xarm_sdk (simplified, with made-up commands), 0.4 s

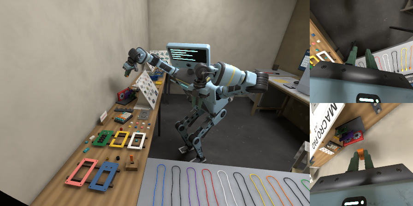R 658 -240 309, 22 -48 -85, 90 43 0, 17. L 434 383 251, -1 0 -100, -34 94 0, 26. Base. Camera 974 915 645, -40 -79 -46, -89 45 -1
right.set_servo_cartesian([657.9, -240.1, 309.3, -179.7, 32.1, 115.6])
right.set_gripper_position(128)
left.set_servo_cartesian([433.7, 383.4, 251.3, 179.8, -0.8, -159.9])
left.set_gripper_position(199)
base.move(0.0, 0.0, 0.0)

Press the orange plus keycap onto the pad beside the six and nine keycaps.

right.set_servo_cartesian([654.0, -253.1, 310.5, -179.9, 31.4, 115.9])
right.set_gripper_position(0)
left.set_servo_cartesian([433.4, 382.9, 251.6, 179.8, -0.7, -159.9])
base.move(-0.1, -0.2, 0.0)
